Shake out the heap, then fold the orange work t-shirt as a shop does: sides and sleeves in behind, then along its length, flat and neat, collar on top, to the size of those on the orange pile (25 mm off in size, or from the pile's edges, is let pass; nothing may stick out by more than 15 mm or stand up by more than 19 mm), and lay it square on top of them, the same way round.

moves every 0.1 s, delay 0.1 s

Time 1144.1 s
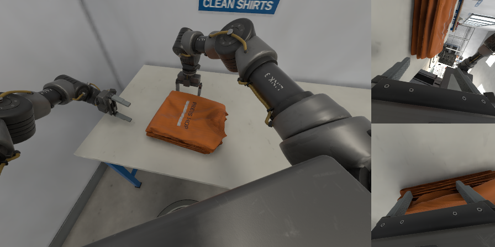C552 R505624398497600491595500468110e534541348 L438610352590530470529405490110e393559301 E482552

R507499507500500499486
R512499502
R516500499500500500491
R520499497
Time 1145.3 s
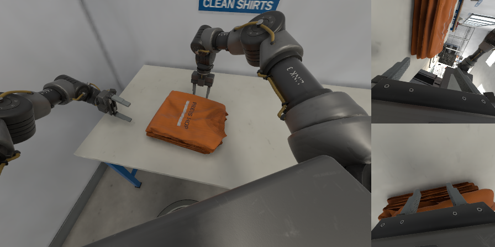C552 R523623397497600491595500468058e557535351 L438610352590530470529405490110e393559301 E482552

R517500493500500500493
R517499493
R517499493500500500496e519492498
R517500493e519494498
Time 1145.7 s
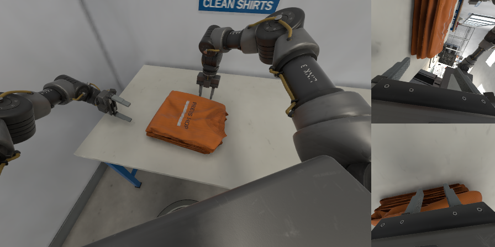C552 R530623394497600492595500468047e566533350 L438610352590530470529405490110e393559301 E482552

R516500492e519496498
R514500492
R511499493500500500497
R509499494
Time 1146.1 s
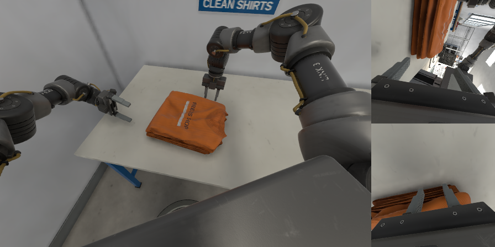C552 R537624391497600492595500468044e574532349 L438610352590530470529405490110e393559301 E482552

R506500495
hold
R501500499
hold
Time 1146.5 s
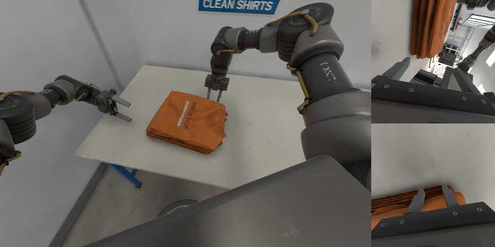C552 R539624390497600492595500468044e576532349 L438610352590530470529405490110e393559301 E482552

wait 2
R500500499
R499500498
R499500496
R499500495
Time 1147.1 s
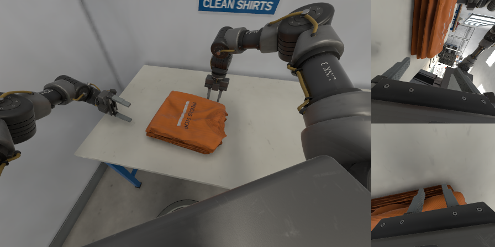C552 R538624389497600492595500468044e576532349 L438610352590530470529405490110e393559301 E482552

R498500494
R498500494
R498499494
R498499494
